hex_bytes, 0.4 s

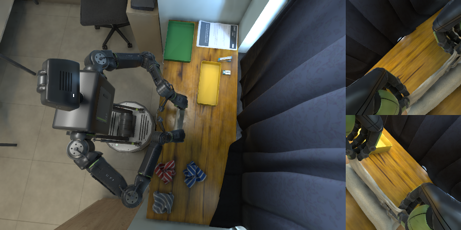R 27 1087 95, 0 100 2, 98 0 17, 0, tips 15 45 121, 20 57 125, 4 54 124, -13 52 122, -28 54 109. L 43 1072 263, 0 100 -4, -95 1 31, 0, tips 16 -44 122, 21 -57 125, 4 -53 123, -13 -52 122, -28 -54 109. Base. Camera 1922, 0 98 20, 100 0 0

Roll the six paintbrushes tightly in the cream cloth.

83671D86A800800800FFC80080080080080080080080080080080080080080080083A90088D800800800FFF800800800800800800800800800800800800800800800800800800
